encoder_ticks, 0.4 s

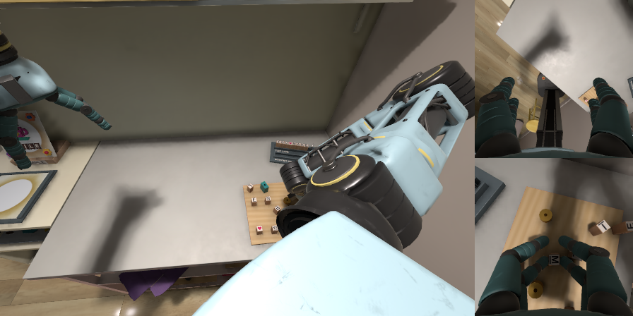R joints 35 104 -95 135 39 -73 -100, 139 -482 854, -22 -47 -85, -90 43 0, 13, tips 19 -14 130, 19 15 130, -19 16 130, -19 -15 131. L joints 122 -4 -106 48 -54 98 -39, 513 -31 1225, 0 0 -100, 0 -100 0, 112, tips 19 66 131, 19 -66 131, -19 -66 131, -19 66 131. Torso joints 763. Base. Camera 106 -60 1460, 44 -48 -76, -74 -68 0
2449,3228,963,3580,2497,1215,905,13,19,-14,130,19,15,130,-19,16,130,-19,-15,131,3433,1997,839,2597,1429,3165,1601,112,19,66,131,19,-66,131,-19,-66,131,-19,66,131,763,0,0,2048

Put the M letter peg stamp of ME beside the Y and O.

2456,3245,976,3593,2521,1201,896,0,19,-8,128,19,4,126,-19,4,127,-19,-4,126,3433,1997,839,2597,1429,3165,1601,112,19,66,131,19,-66,131,-19,-66,131,-19,66,131,763,0,0,2048
